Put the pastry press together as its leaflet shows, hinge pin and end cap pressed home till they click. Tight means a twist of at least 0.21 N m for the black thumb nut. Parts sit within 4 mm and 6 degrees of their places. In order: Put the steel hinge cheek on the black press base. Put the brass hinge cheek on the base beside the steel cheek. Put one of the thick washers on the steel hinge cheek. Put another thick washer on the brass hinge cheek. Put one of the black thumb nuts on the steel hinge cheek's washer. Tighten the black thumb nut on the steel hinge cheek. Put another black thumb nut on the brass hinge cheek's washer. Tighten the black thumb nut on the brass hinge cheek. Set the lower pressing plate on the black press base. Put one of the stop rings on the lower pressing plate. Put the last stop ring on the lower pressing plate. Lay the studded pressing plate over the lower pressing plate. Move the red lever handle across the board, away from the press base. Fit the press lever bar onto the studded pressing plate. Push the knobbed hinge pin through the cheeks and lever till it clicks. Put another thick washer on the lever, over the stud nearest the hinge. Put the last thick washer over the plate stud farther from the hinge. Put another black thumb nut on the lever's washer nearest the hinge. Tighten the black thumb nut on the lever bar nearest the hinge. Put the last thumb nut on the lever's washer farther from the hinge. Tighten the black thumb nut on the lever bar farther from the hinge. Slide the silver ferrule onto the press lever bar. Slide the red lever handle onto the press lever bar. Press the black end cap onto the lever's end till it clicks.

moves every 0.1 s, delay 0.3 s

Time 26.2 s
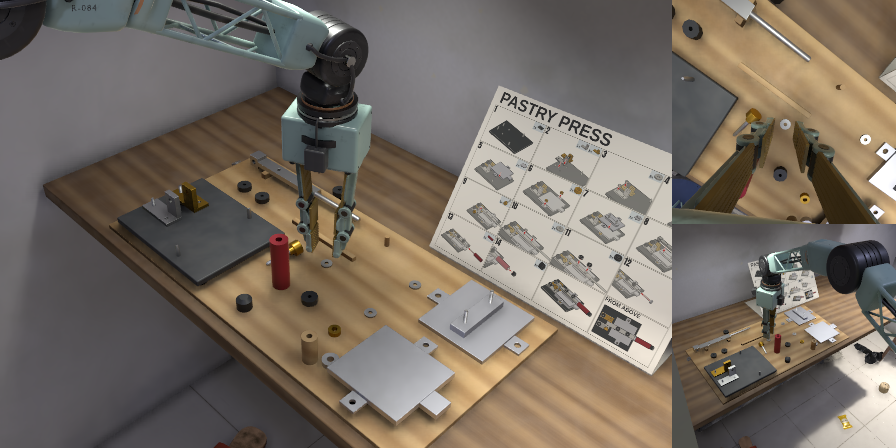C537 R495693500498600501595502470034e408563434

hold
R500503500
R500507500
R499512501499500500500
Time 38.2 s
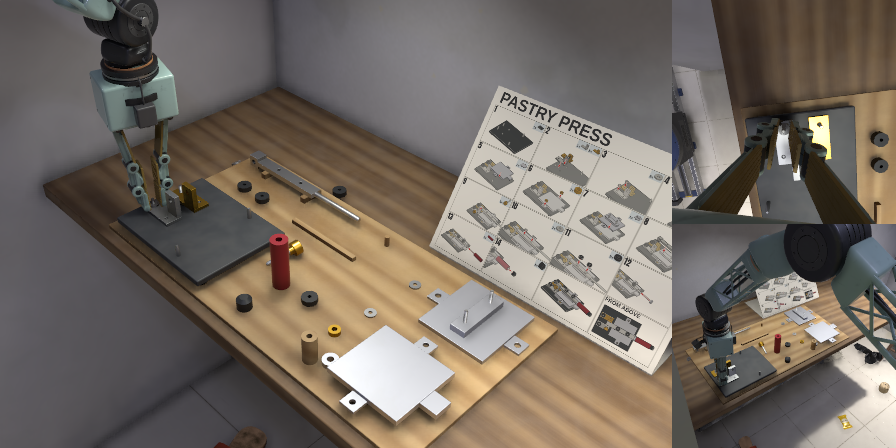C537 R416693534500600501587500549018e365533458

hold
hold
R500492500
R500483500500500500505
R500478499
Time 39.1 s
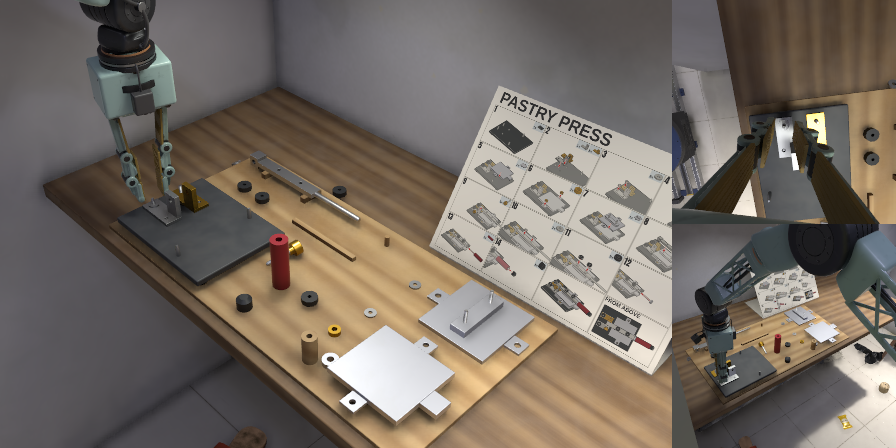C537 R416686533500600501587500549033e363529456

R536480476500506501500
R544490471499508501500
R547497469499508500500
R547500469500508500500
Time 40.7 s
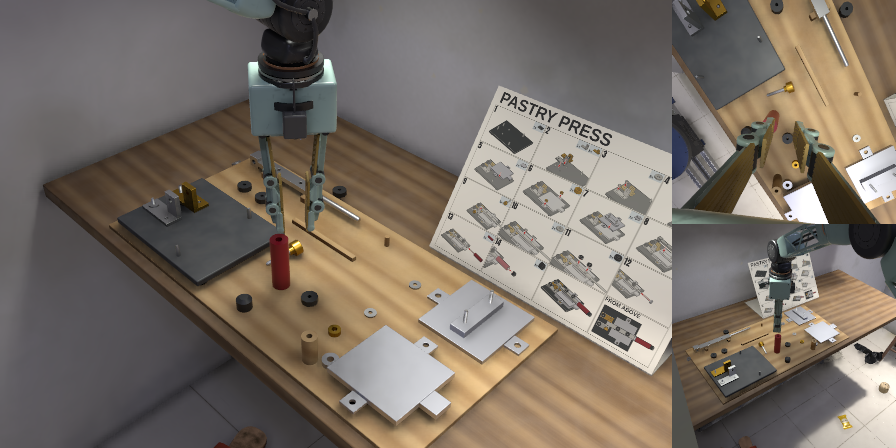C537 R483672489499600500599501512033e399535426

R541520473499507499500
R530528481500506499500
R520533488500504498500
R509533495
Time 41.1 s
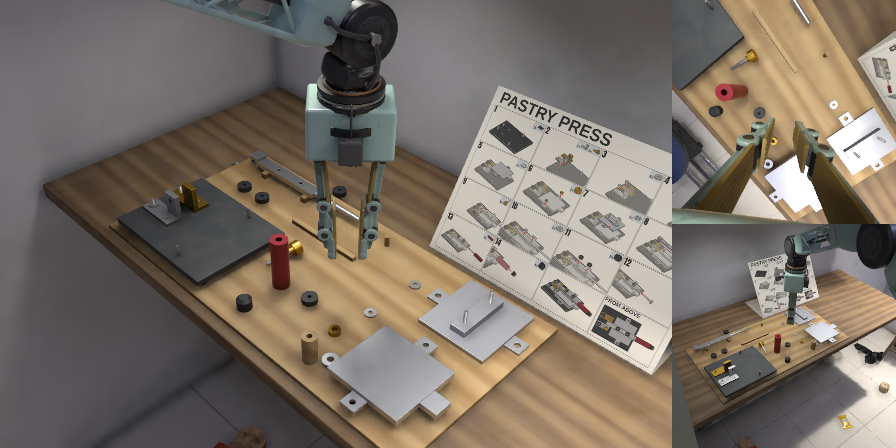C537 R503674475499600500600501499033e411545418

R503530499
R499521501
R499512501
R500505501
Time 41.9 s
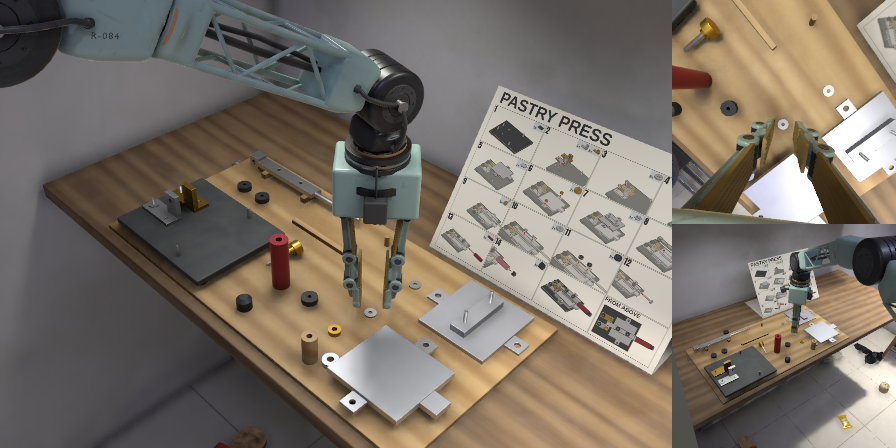C537 R513693469500600500600500493033e419561417

R500502500
R500504500
R500508500
R500511500
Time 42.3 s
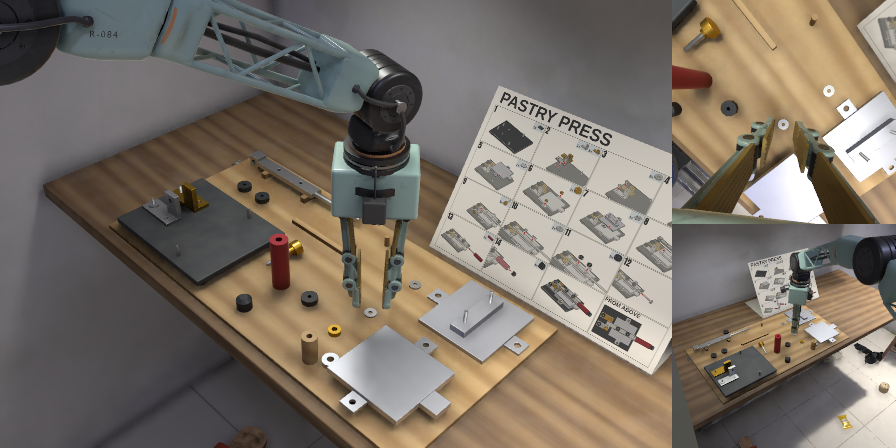C537 R513693469500600500600500493033e419560417

R499513500
R499512500
R500509501
R500505500
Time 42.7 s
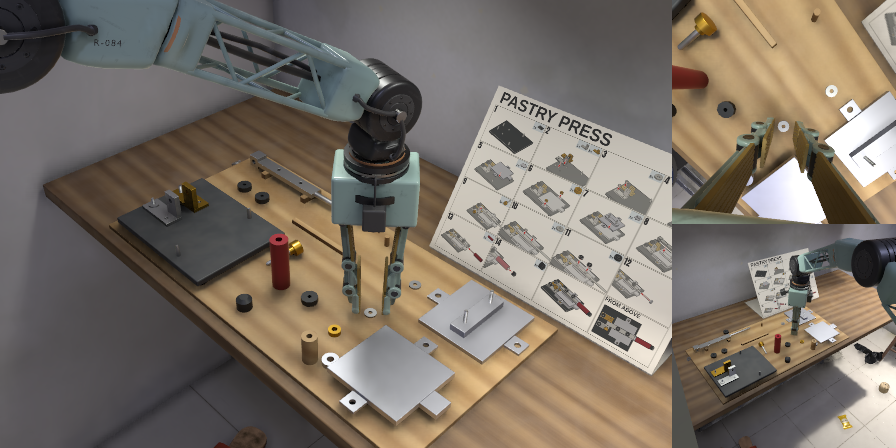C537 R513697469500600500600500493033e419562417

R500503500500500500493
hold
hold
R500503500500500500504
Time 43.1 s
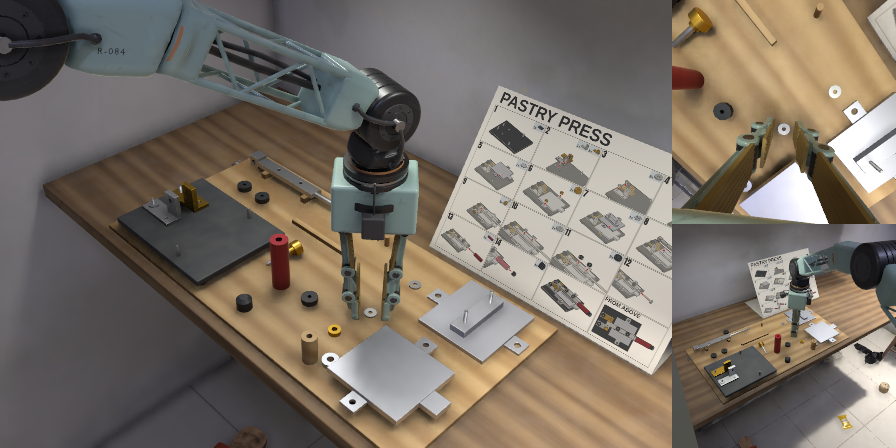C537 R513700469500600500600500493033e420564417

hold
R500503500
R500503500500500499497
hold
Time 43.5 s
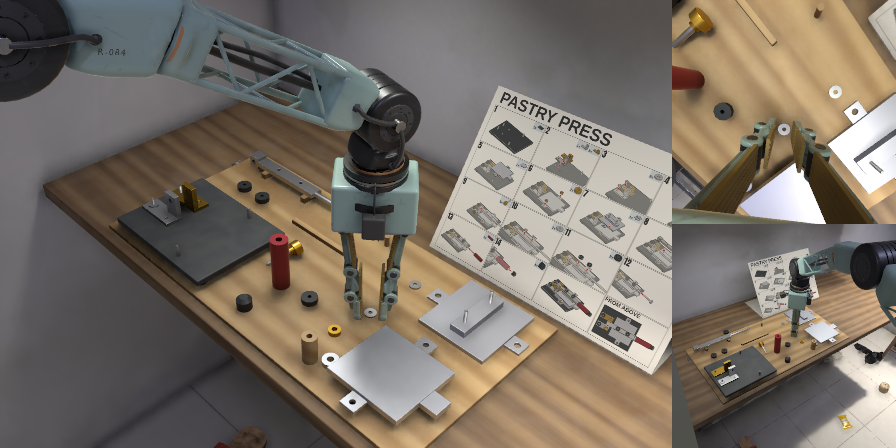C537 R513700469500600500600500493026e420565417

R500503500500500500500
hold
R501503500500500500496
hold
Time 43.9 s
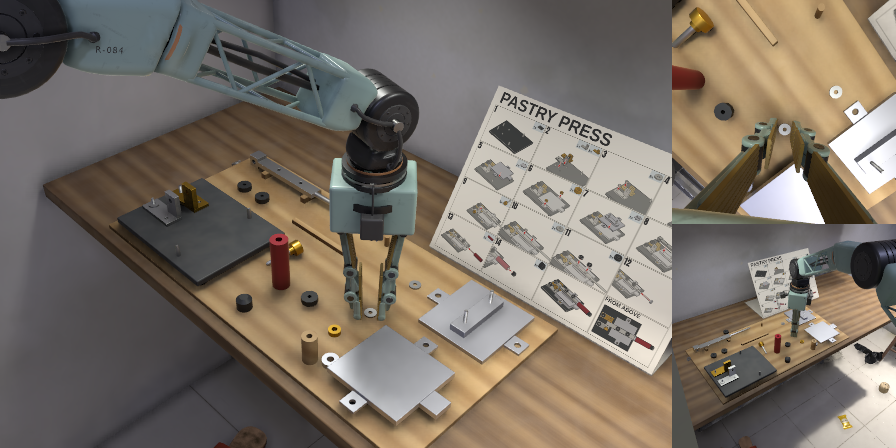C537 R512700469500600500600500493023e420564417

hold
hold
R500503500500500500497
hold
hold
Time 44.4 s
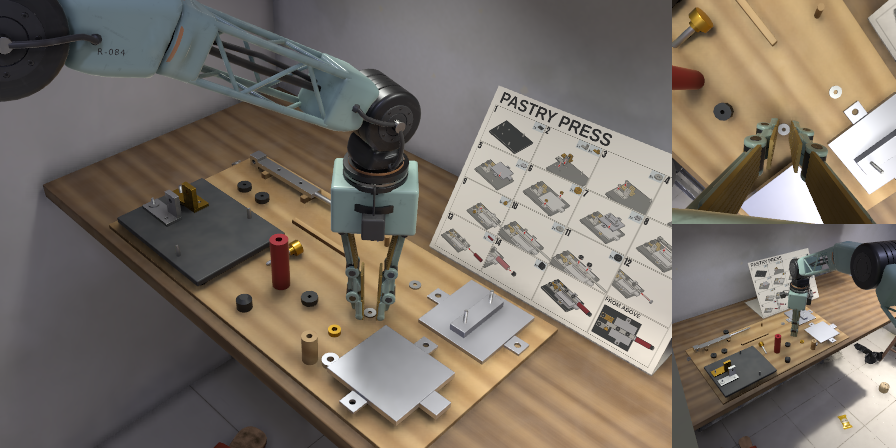C537 R512700469500600500600500493019e420565417

R500503500500500500493
hold
hold
hold
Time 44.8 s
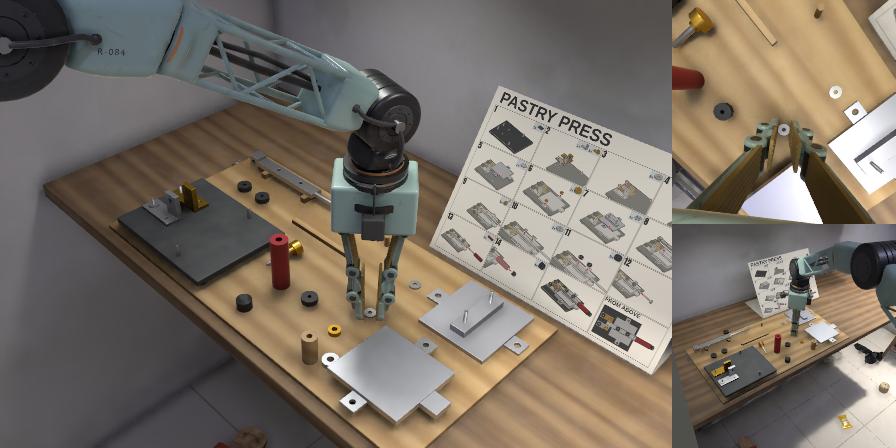C537 R512700469500600500600500493018e420565417

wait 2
R499494501
R496485503500499500500
R488478510500498500500
R479476519500496500500
R468472528499494500500
R461463534499492500500
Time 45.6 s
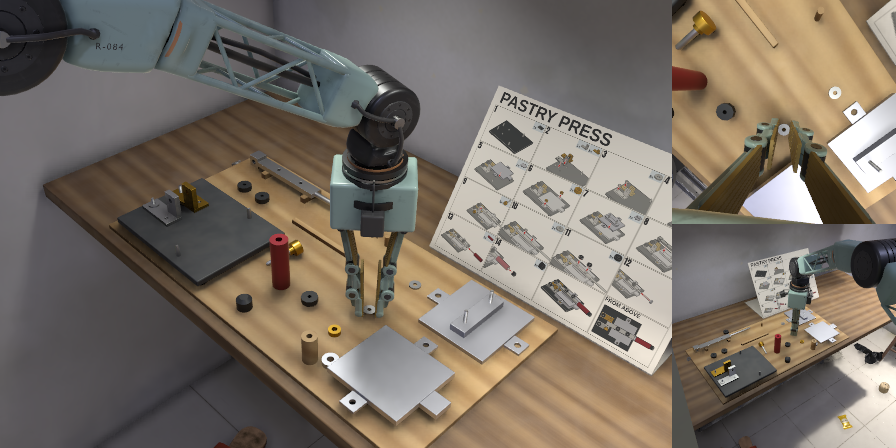C537 R512698470500600500600500494018e419562417

R458460537499492501500
R457463537499492502500
R457471537499492502500
R456479537500491502500
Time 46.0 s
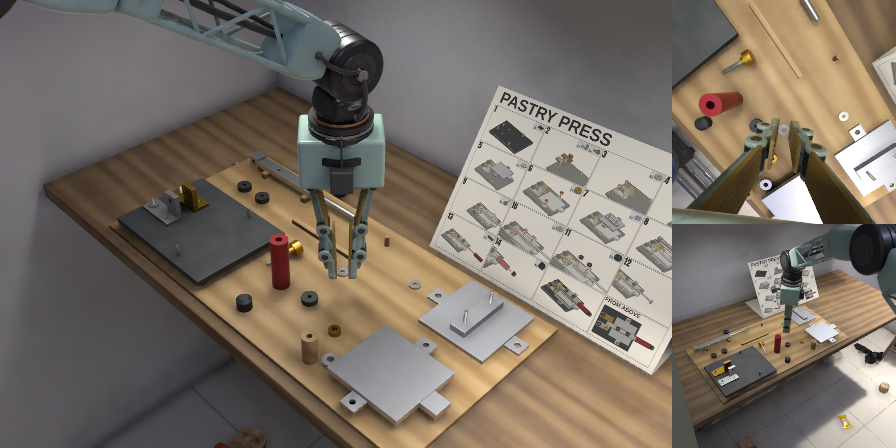C537 R499685481502600501600498502018e409548423

R457489538500491502500
R457496538500492502500
R457500538500492502500
R457500537500492501500
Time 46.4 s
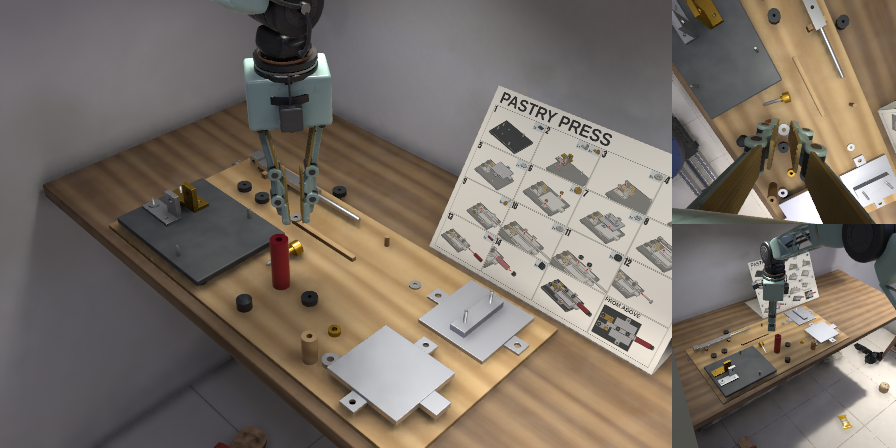C537 R480672497502600500599498515018e396535431

R457500537501492501500
R457501538501491501500
R457505538500491501500
R457511537500492501500
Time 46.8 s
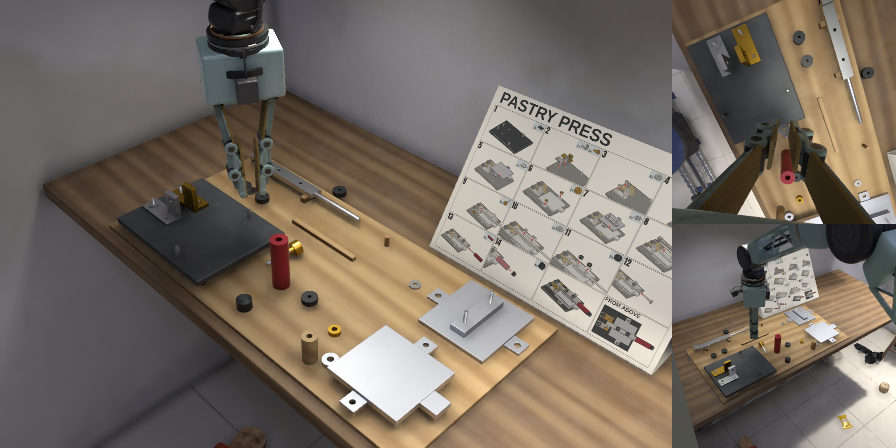C537 R462671513501600500596499527018e385533440

R458520536501492501500
R460527535501492501500
R466530530501494501500
R475527522501496500500
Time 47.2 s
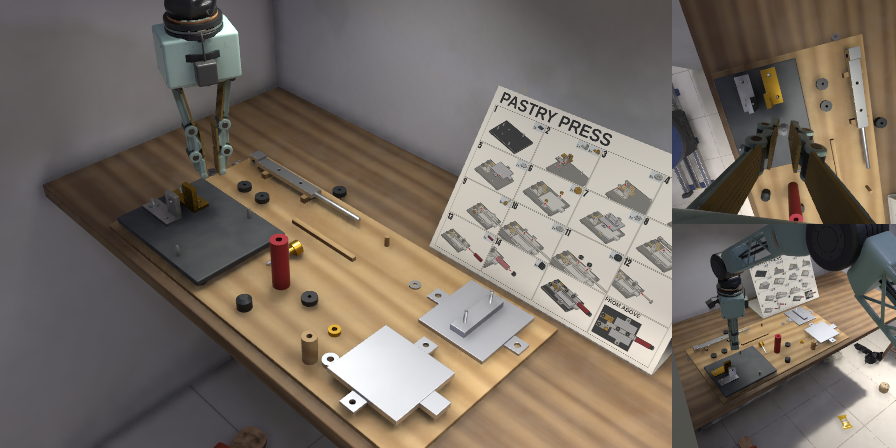C537 R443673530501600499592500539018e375533450

R486520512502497500500
R494512505
R499505501
hold
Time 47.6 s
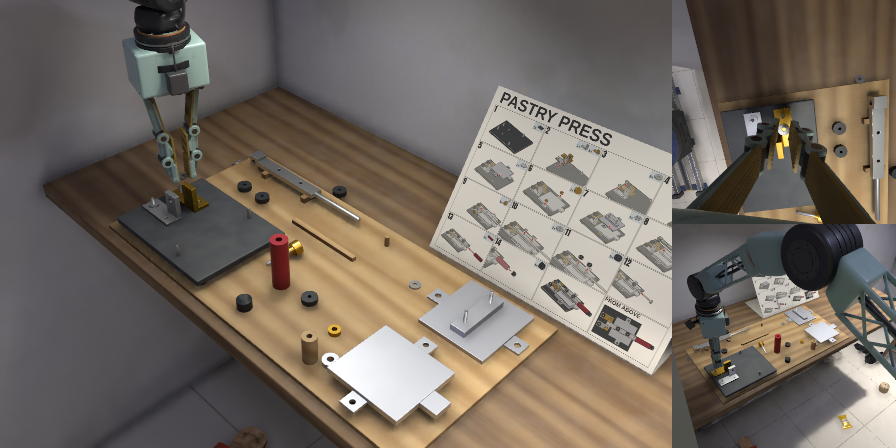C537 R428685543501600499588500548018e368541460

hold
hold
R499501500
R499503501
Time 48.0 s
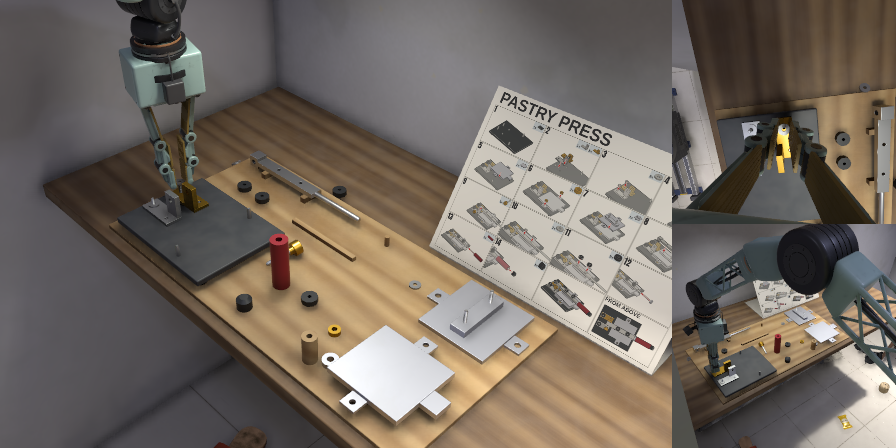C537 R426688544500600500587500549018e368542461

R500503501
R500503500
R500503500
R500504500
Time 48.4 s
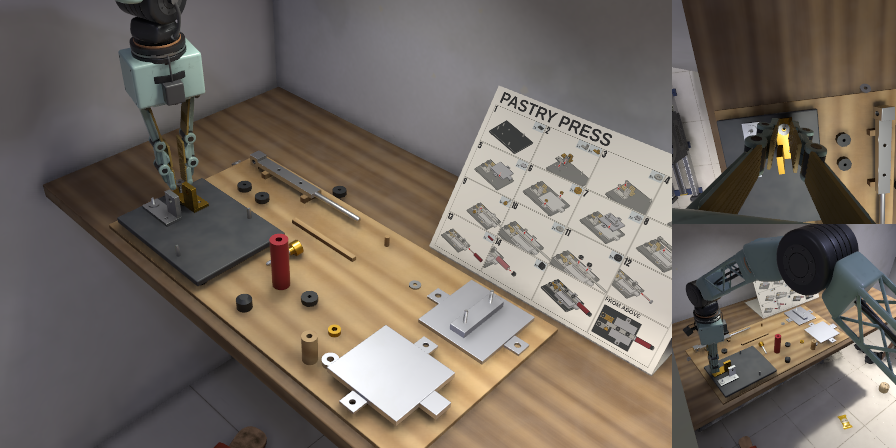C537 R426689544500600500587500549018e368542461

R500506500
R500506500
R500506500
R500505500
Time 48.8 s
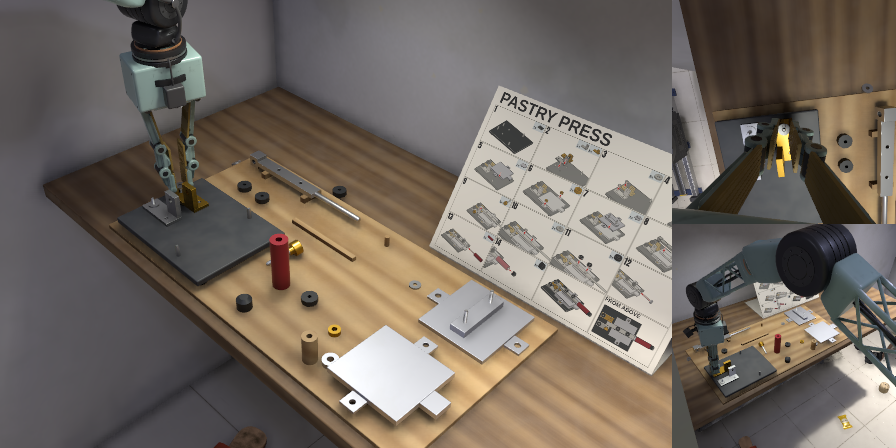C537 R426691544500600500587500549018e368543462

R500503500
R500502500
hold
hold
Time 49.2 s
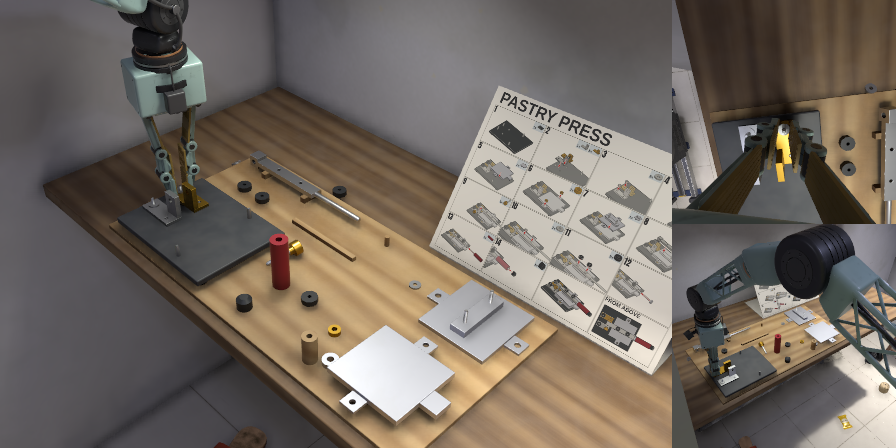C537 R426693544500600500587500549018e369545462

hold
R500500500500500500510
hold
hold
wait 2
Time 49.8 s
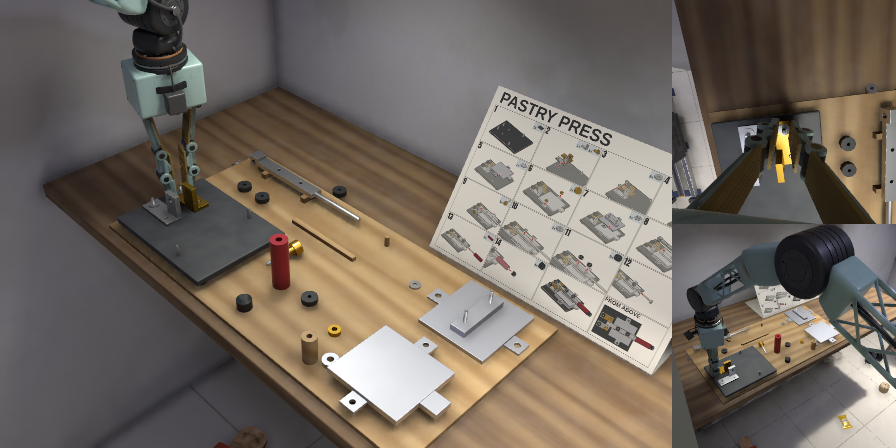C537 R426693544500600500587500549018e369545462

hold
hold
R500501500
R500502500
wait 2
R501490500500501500512
R502480501500504500500
R508479503500513500500
R515490506500522500500
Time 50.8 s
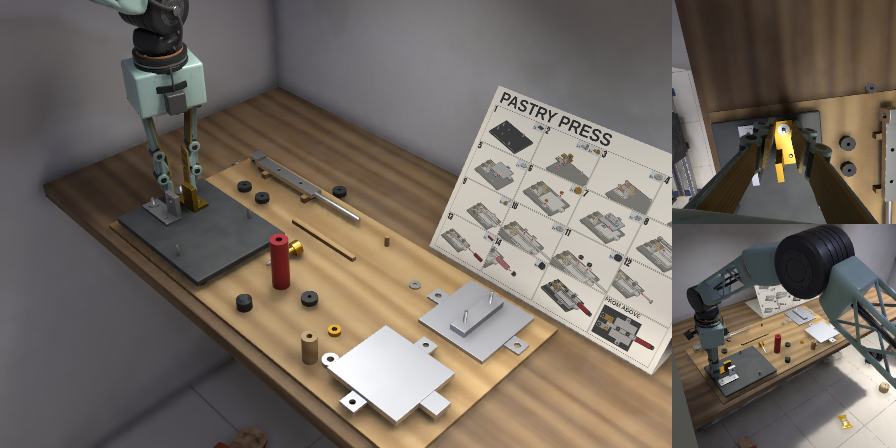C537 R426693544500600500587500549028e369545462

R522499508499532501500
R527500510500539500500
R529501511500541500500
R528501511500542500500
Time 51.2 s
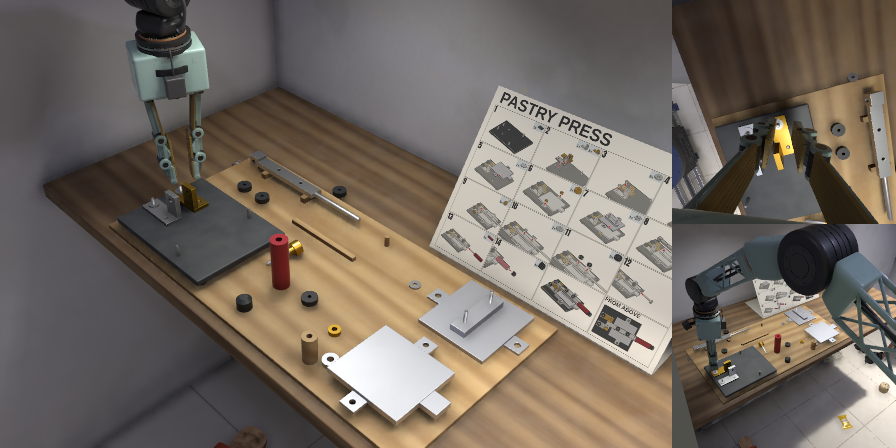C537 R429686546500600500595500532031e370544461

R528502511500542499500
R528502511501542499500
R527503510501540499500
R523505508501533499500
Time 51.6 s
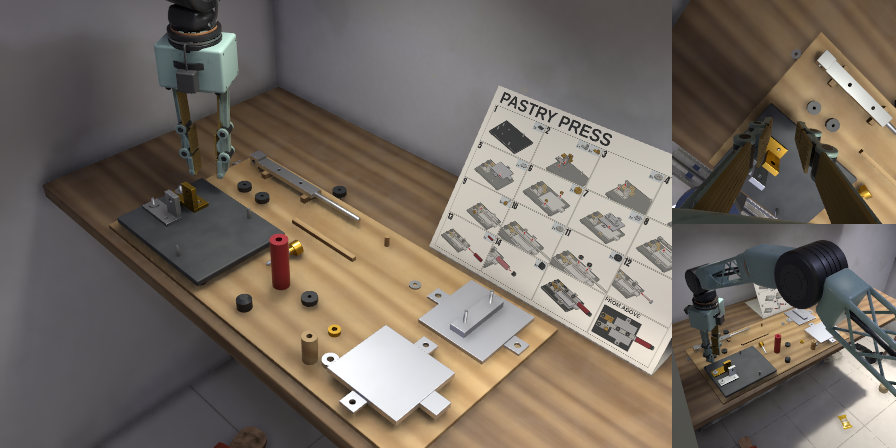C537 R441686550499600499596501472040e376557463

R517509507501524498500
R510515505501514498500
R504517502500506499500
R501511501
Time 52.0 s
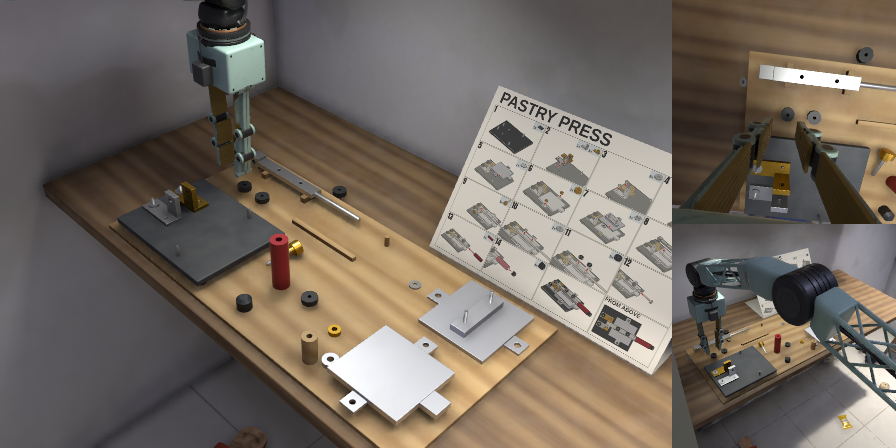C537 R451686554499600499568500427040e382573465

hold
hold
R500501500
R500502500
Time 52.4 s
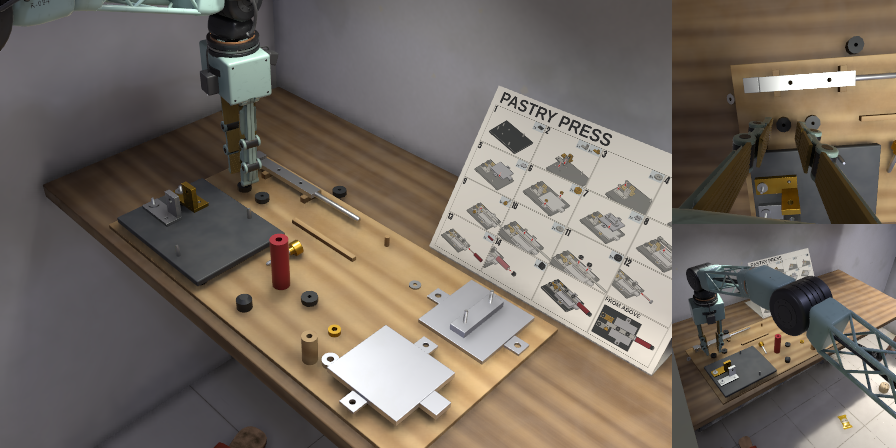C537 R455692555500600499554499416040e383580466

R500504500
R500508500
R501512500501500500500
R501514500
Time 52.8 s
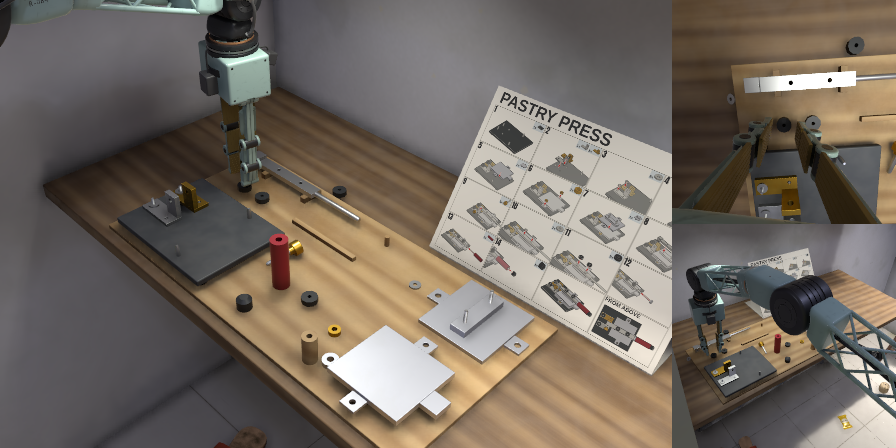C537 R455692555500600499554499416040e383580466

R500511500
R500507501
R500502500
hold
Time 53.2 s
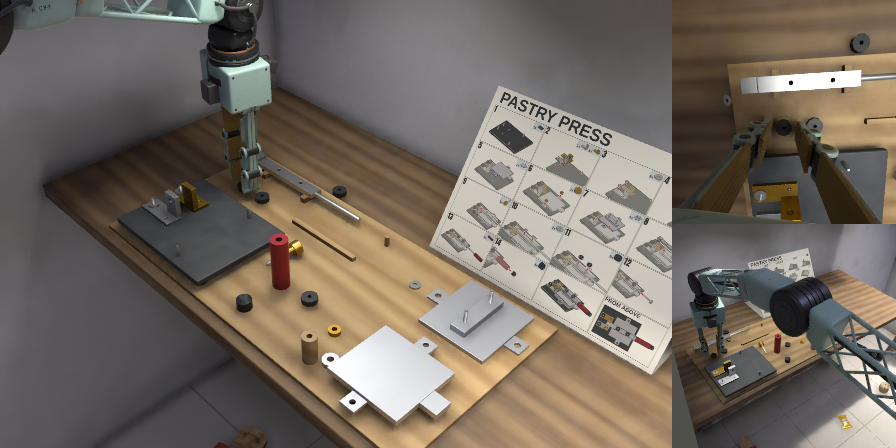C537 R455696555500600500554500416040e384582466

hold
R500500500500500500490
hold
hold
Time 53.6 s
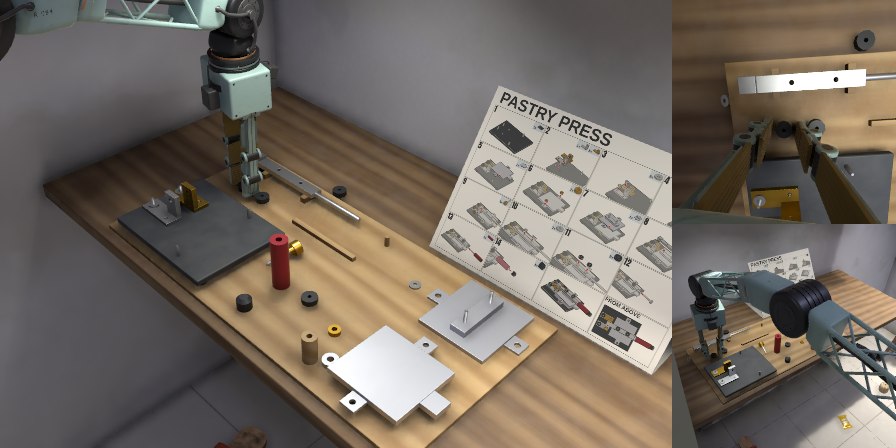C537 R455699555500600500554500416040e384582466

hold
hold
hold
R500500500500500500495
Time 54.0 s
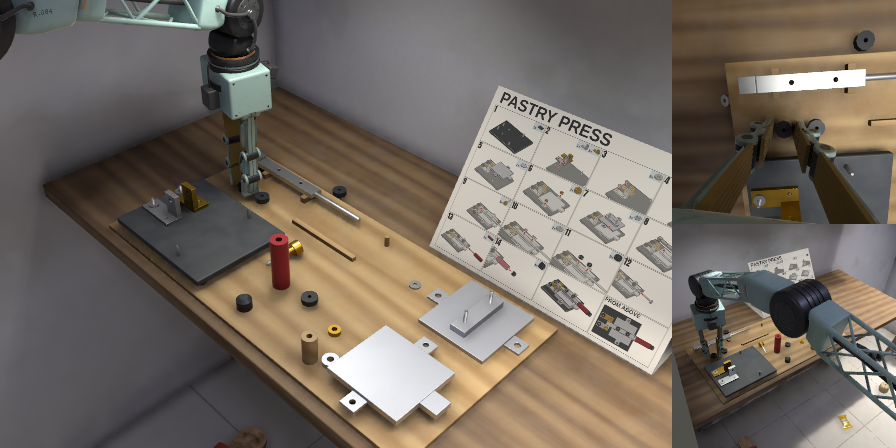C537 R455699555500600500554500416030e384582466

hold
hold
hold
R500500500500500500490
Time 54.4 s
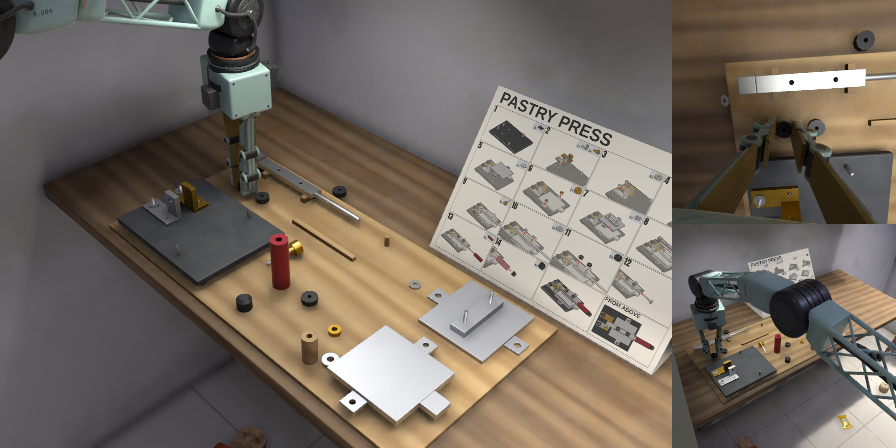C537 R455699555500600500554500416027e384582466

R500500500500500500490
R500500500500500500490
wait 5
R498491499
R495482497
R485475492500499500500
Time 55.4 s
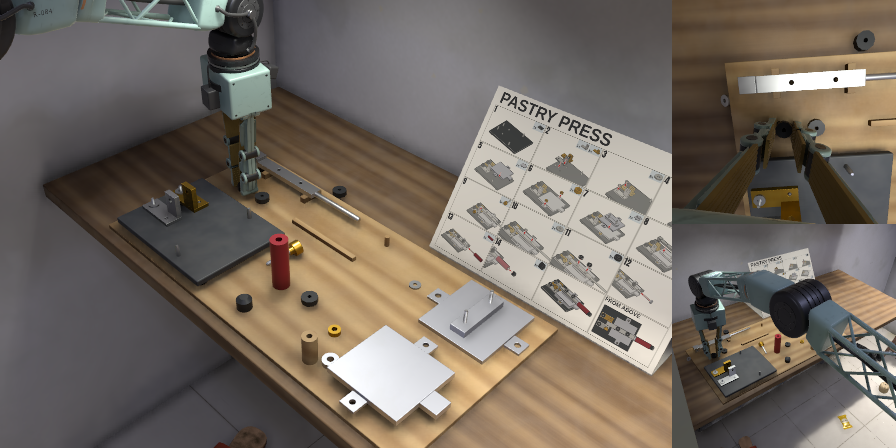C537 R455699555500600500554500416026e384582466

R475476487500498500500
R467475482499497500500
R463474479499497501500
R460477477498497502500
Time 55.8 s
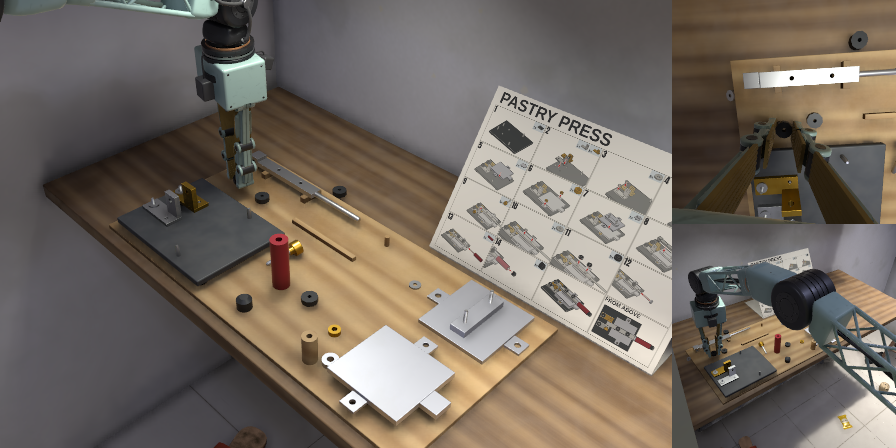C537 R452693554500600501554501416026e382572465

R455482474498497502500
R451490473498496502500
R456501476498497502500
R466510481498498502500
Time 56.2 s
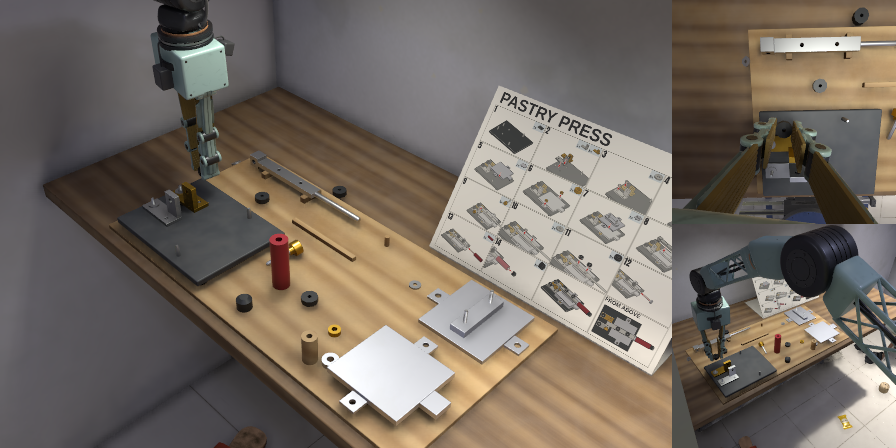C537 R436683545502600502558501419026e372544459

R480518489
R491519495498499502500
R498512499
R500505500
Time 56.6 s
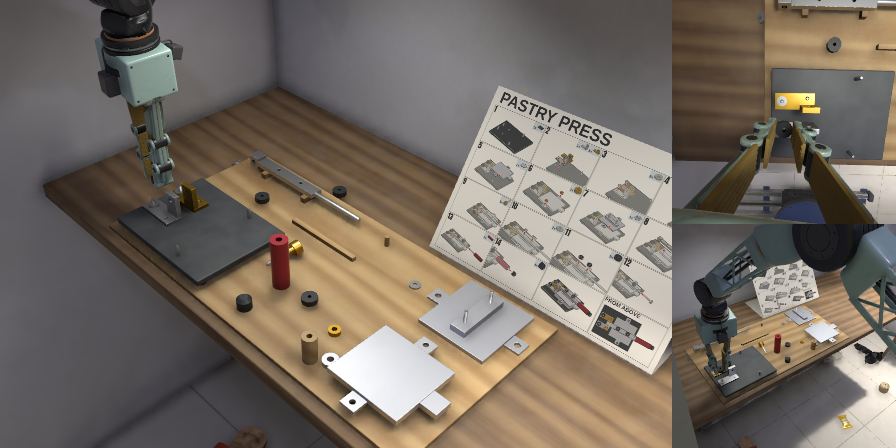C537 R418682535502600502562501421026e363527455

hold
hold
R501501501500500501500
R501502501
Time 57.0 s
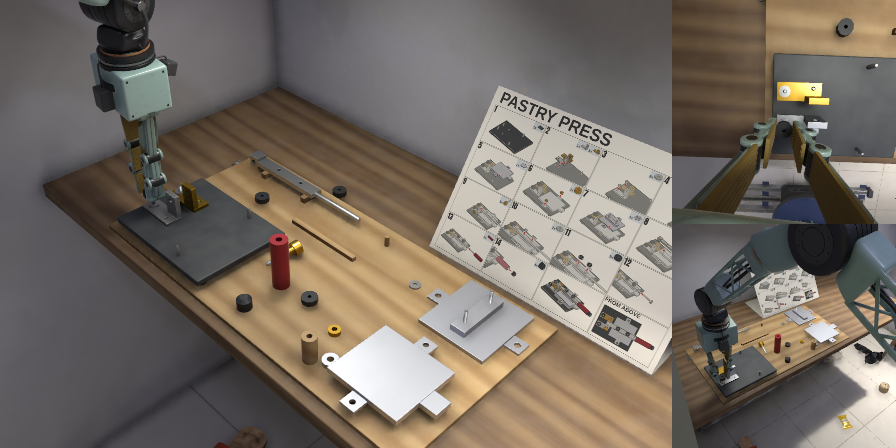C537 R415687533500600500562500422026e363529456

R501503501
R500502500
R500502500
R500504500
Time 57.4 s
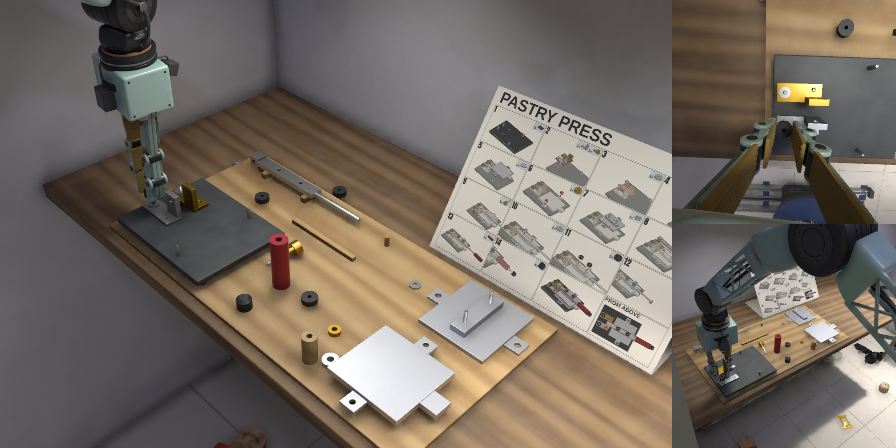C537 R416688534499600500562501422026e364530457

R500504500
R500504500
R500503500
R500504500
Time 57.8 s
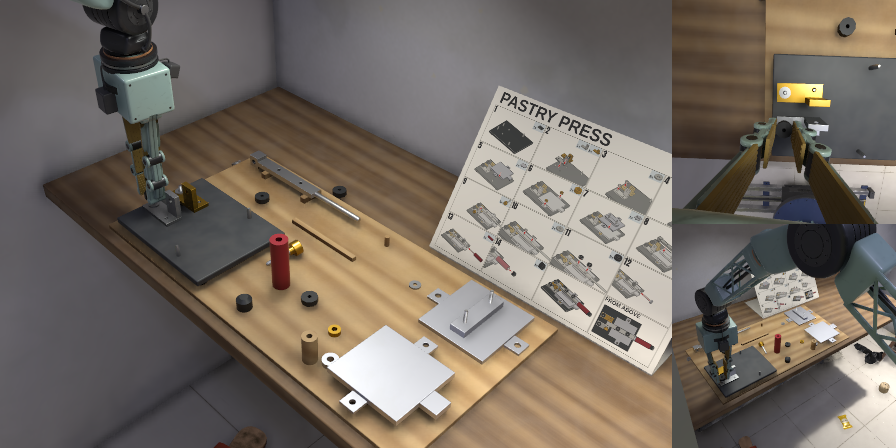C537 R416689534499600501562501422026e364531457

hold
hold
R500502501500517500500
R500502501500534500500
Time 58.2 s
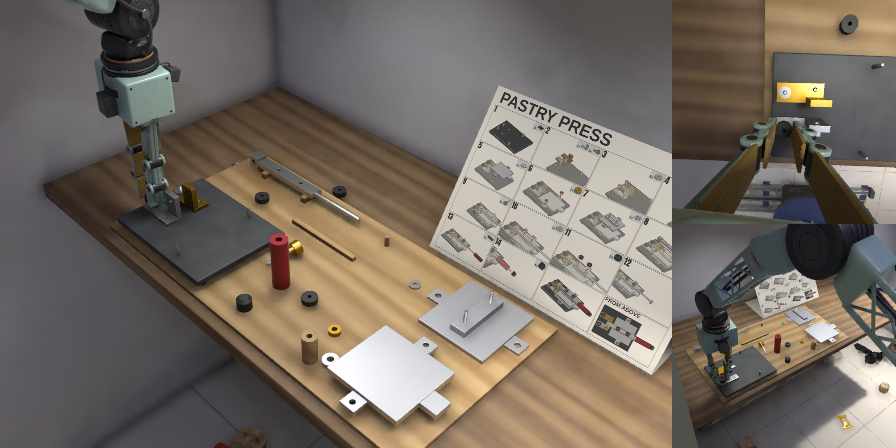C537 R416690533499600500562501422026e364532457

R500502500500540500500
R501502500500541500500
R500502501500541500500
R500502501500540500500
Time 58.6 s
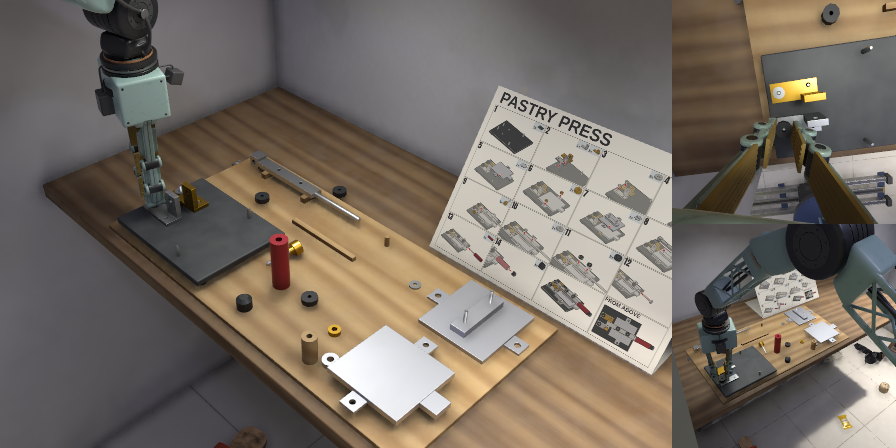C537 R416690533499600500541501409026e364532457

R500502501500540500500
R501502501500541500500
R501502501500541500500
R500502501501541500500
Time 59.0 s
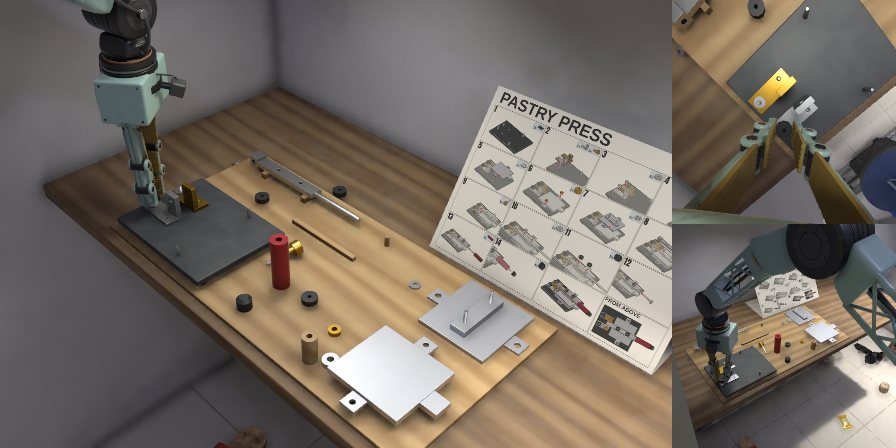C537 R416690533500600501481501402026e364531457

R500502501501541500500
R501502501500541501500
R501502501500540501500
R501502501501540500500
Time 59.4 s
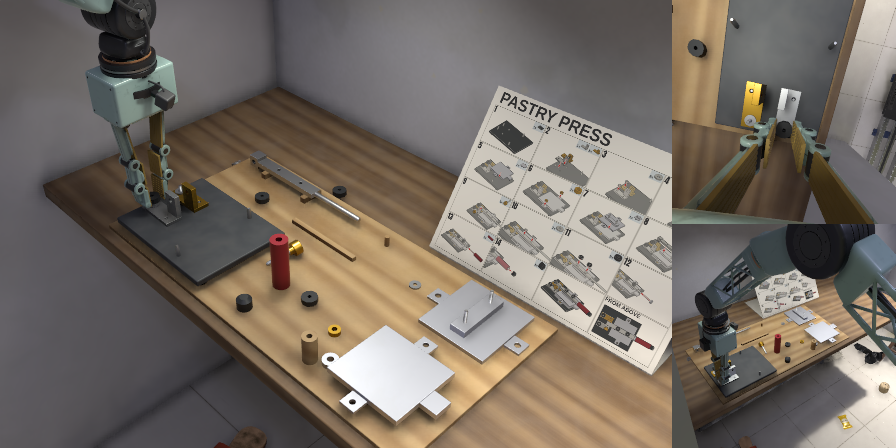C537 R416690533500600501428501431026e364531457

R500502501501537499510
R501502501500520500507
R501502501500499500500
R500501500500479500500
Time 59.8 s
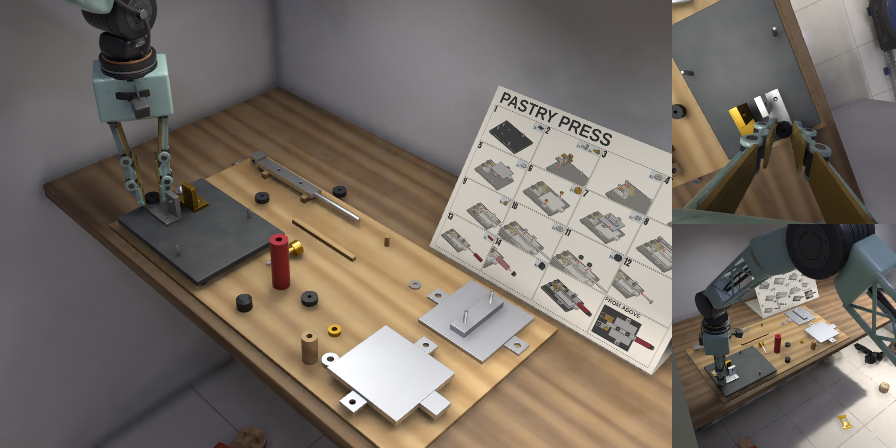C537 R415690533500600501401500485026e364531457

R499499500501466500500
R500499500500460500500
R501499500500460500500
R500499501500460500500
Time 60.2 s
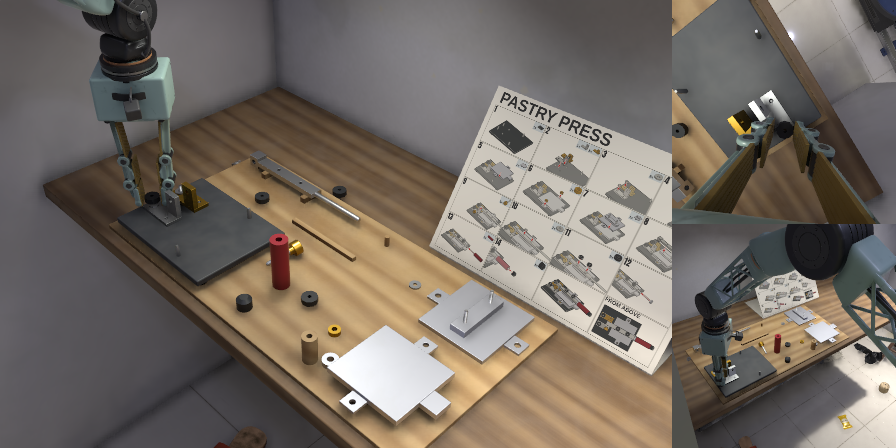C537 R416691533500600500400500495033e364532457

R500499500500460500500
R500500500500459500500
R500499500500460500500
R500499500500460500500
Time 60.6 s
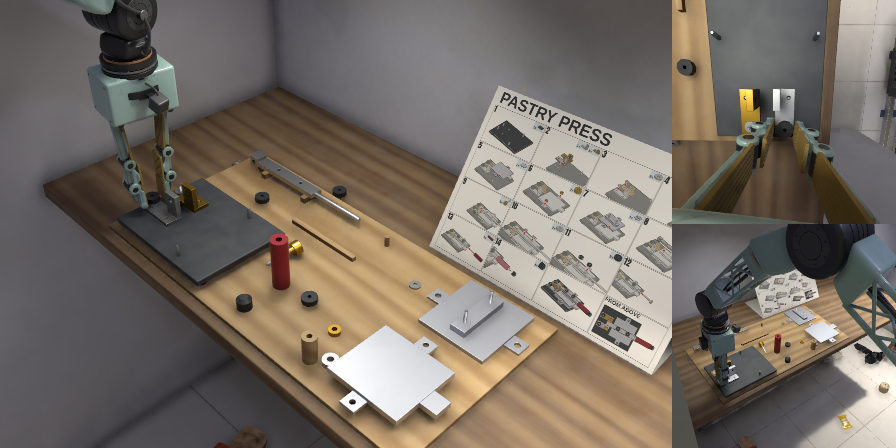C537 R416691534500600501425500434033e364532457

R500499500500460500500
R500500500500460500500
R500500500500460500500
R500500500500460500500
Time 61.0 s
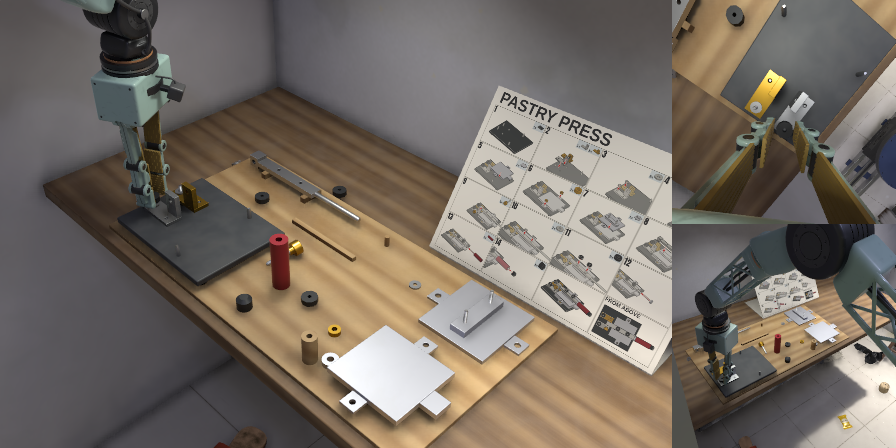C537 R416690534499600501477500403033e364532457

R500499500500460499500
R500500500500471499467
R500500500500492500500
R500500500500513500500
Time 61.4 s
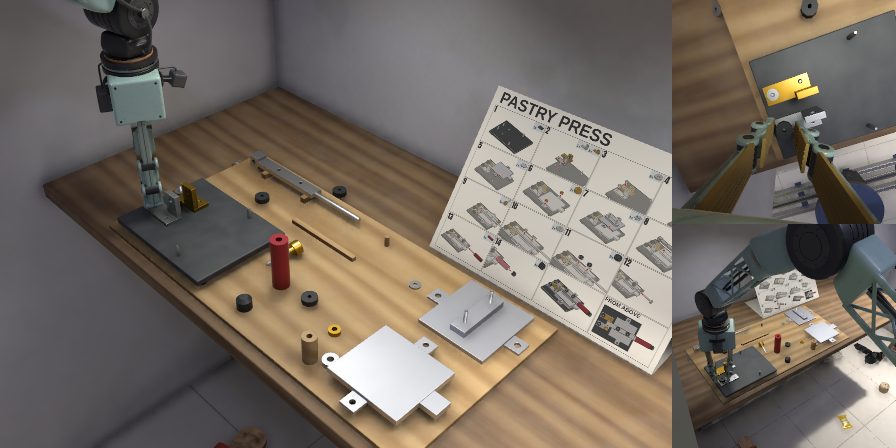C537 R416690534499600500531501405033e364532457

R500500500500529500500
R500499500500538500500
R500499500500541500500
R500499500500540500500
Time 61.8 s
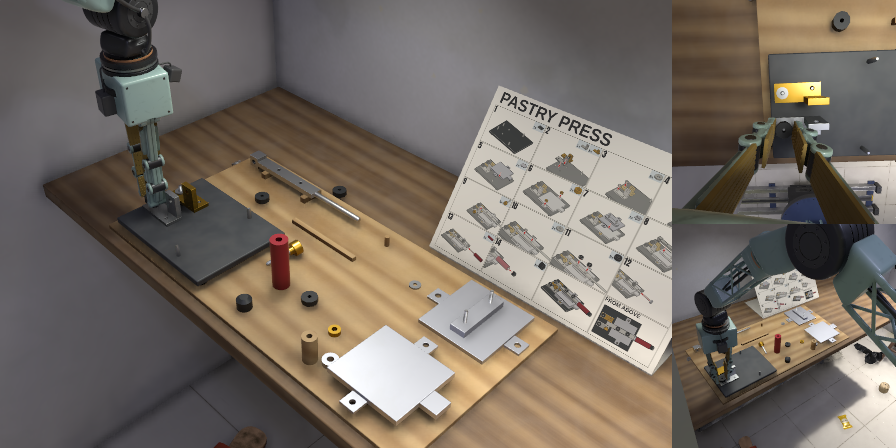C537 R416690534500600500552500415026e364532457

R500499500500540500500
R500499501500540500500
R500500501500540500500
R500500501501540501500
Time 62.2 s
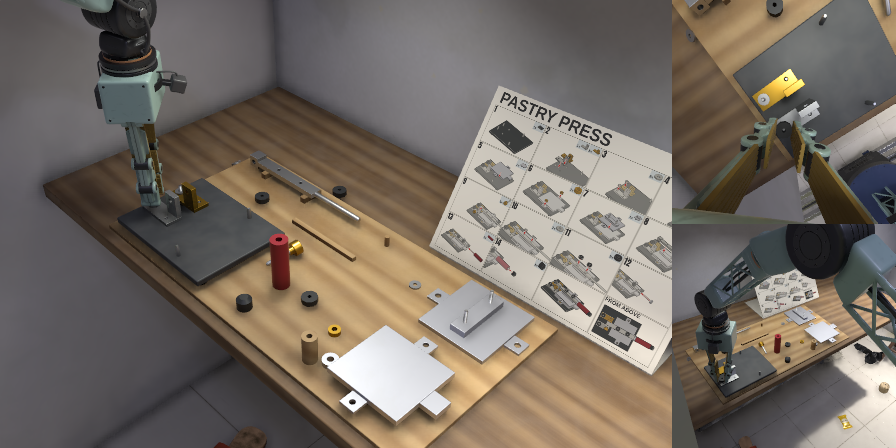C537 R416690533500600500496500400025e364531457

R500500501501540500500
R500500501500540500500
R500500501500540500500
R500500501501540500500
